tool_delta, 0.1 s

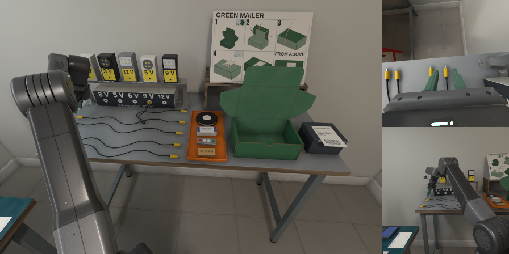R -535 477 731, -42 91 3, 7 0 100, 34. Base. Head -47 39. Camera 536, 0 63 78, 100 0 0

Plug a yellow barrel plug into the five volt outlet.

R498500504500500500500
